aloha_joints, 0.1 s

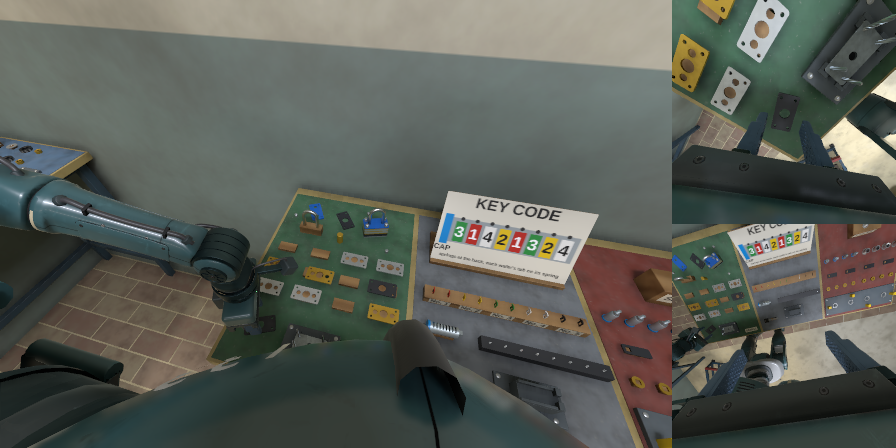R joints 161 46 -121 98 -42 108 -133, 336 -245 1371, 0 0 -100, 0 -100 0, 110. L joints 85 60 -123 134 61 -67 14, 279 226 898, 1 0 -100, -92 -39 -1, 46. Torso joints 484. Base. Head 14 48. Camera 106 19 1411, 65 16 -74, 24 -97 0
[1.490, 1.052, -2.141, 2.342, 1.057, -1.162, 0.239, 0.41, 2.804, 0.805, -2.110, 1.715, -0.730, 1.890, -2.323, 1.00, 0.484, 0.000, 0.000, 0.000, 0.246, 0.837]

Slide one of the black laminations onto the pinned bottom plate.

[1.470, 1.045, -2.146, 2.330, 1.036, -1.151, 0.246, 0.41, 2.804, 0.804, -2.110, 1.715, -0.730, 1.890, -2.323, 1.00, 0.484, 0.000, 0.000, 0.000, 0.245, 0.836]
